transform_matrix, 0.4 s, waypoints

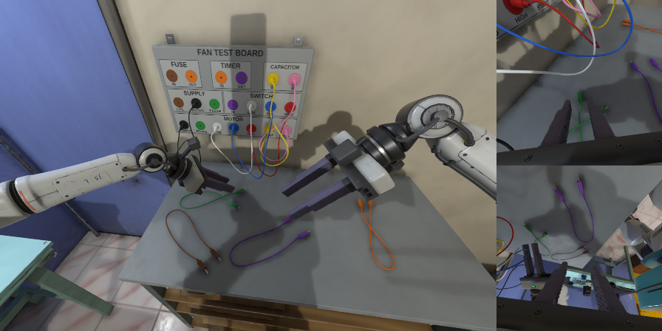R 402 -93 196, -6 71 -70, -100 -9 0, 49. L 579 70 63, 34 -62 -71, -88 -48 0, 33. Base. Head 0 40. Camera 155 0 503, 77 0 -64, 0 -100 0
right matrix: 0.060 -0.996 -0.062 0.402 -0.702 -0.086 0.707 -0.093 -0.709 0.002 -0.705 0.196; gripper: 0.049
left matrix: 0.342 -0.876 0.341 0.579 -0.621 -0.482 -0.618 0.070 0.706 0.000 -0.709 0.063; gripper: 0.033
base: 0.000 0.000 0.000
head: 0.000 0.698

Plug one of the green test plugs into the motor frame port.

right matrix: 0.060 -0.996 -0.063 0.402 -0.703 -0.087 0.706 -0.093 -0.709 0.001 -0.705 0.196
left matrix: 0.347 -0.873 0.343 0.597 -0.619 -0.488 -0.615 0.037 0.704 0.002 -0.710 0.016
